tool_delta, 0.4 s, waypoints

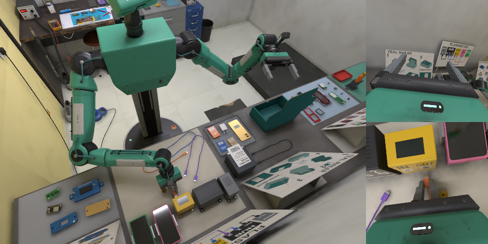R -25 970 263, 23 86 -45, -89 0 -46, 15. L 427 542 615, 14 13 -98, -99 -7 -15, 110. Base. Camera 1816, 2 82 57, 100 -2 0

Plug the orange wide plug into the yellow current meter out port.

R507506468499500501485 L500500499500500500500 B500500500
